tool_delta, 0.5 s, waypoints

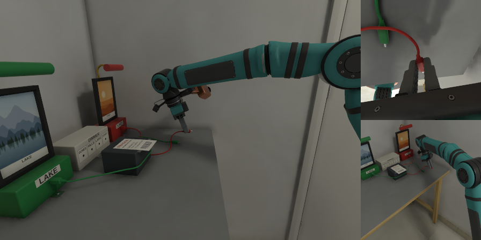R 18 261 744, 36 93 5, -7 -3 100, 12. Camera 308, -1 28 96, 100 2 0

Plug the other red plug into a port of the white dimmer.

R570490443464499436488
